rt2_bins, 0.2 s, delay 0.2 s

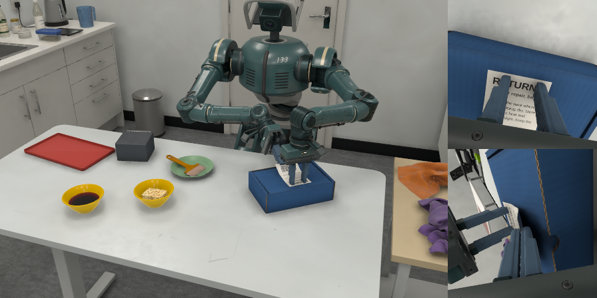R 505 176 94, 68 57 -46, -36 -30 -89, 0. L 575 249 83, 1 -1 -100, 65 -76 1, 30. Base. Camera 1757 496 811, -82 -34 -46, -38 93 -2

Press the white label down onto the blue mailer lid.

0 127 128 128 128 128 128 226 128 128 128 128 128 128 186 128 128 128
